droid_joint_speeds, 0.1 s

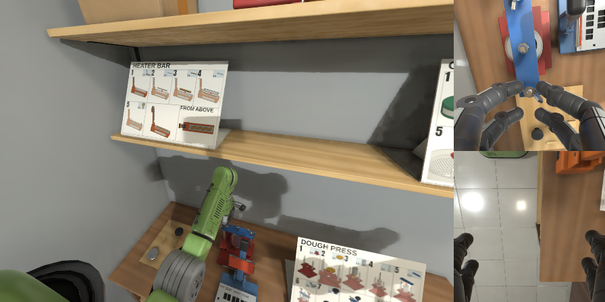R joints 70 -20 89 44 120 148 48, 219 -582 233, 0 0 -100, 100 3 0, 126, tips 18 -74 147, 18 74 147, -18 74 147, -18 -74 147. L joints -3 -3 81 36 118 150 113, 538 177 254, 0 0 -100, -99 13 1, 13, tips 18 14 147, 18 -15 146, -18 -14 147, -18 15 146. Torso joints 759. Base. Camera 119 27 872, 82 28 -49, 32 -95 0

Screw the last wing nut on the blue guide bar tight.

[0.00, 0.00, 0.01, 0.00, 0.00, 0.00, 0.00, 0.00, 0.000, 0.000, 0.000, 0.000, 0.000, 0.000, 0.000, 0.000, 0.000, 0.000, 0.000, 0.000, 0.03, 0.06, -0.25, 0.29, -0.21, 0.31, 1.79, 0.90, 0.000, 0.000, 0.000, 0.000, 0.000, 0.000, 0.000, 0.000, 0.000, 0.000, 0.000, 0.000, -0.002, 0.000, 0.000, 0.00]
